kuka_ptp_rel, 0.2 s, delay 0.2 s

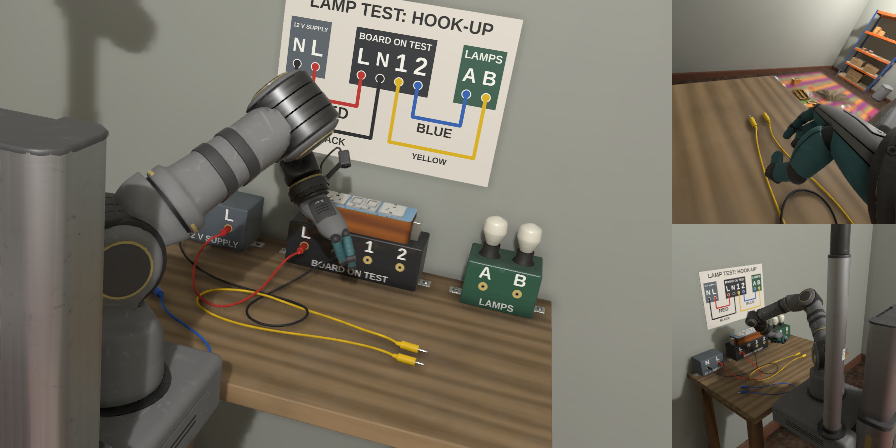R joints 45 54 57 87 105 -99 5, 481 -175 107, 26 -38 -89, -86 -50 -4, 13, tips 14 21 91, 14 58 92, 5 36 62. Torso joints 519. Base. Camera -638 -376 596, 92 19 -35, 25 -96 13

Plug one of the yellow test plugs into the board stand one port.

PTP_REL {A1 -0.68, A2 4.31, A3 -3.01, A4 -5.48, A5 0.56, A6 -0.07, A7 2.75}
GRIP(13.4)
